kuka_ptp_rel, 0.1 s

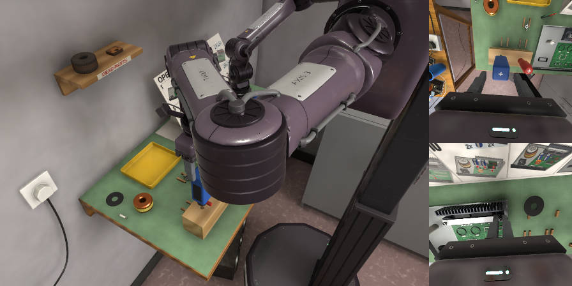R joints 70 27 -107 89 -63 -17 -30, 424 -107 58, 0 0 -100, -1 -100 0, 8. L joints 116 84 -125 133 -81 -4 -44, 321 320 250, 0 0 -100, -3 -100 0, 63. Torso joints 930. Base. Camera 33 731 804, 37 -62 -69, -86 -51 -1

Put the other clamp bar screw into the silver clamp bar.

R: PTP_REL {A1 0.01, A2 -0.11, A3 0.01, A4 -0.13, A5 -0.05, A6 0.02, A7 0.01}
R: GRIP(0.0)
L: PTP_REL {A1 -0.82, A2 -0.30, A3 -0.38, A4 -0.35, A5 0.96, A6 -0.71, A7 -0.17}
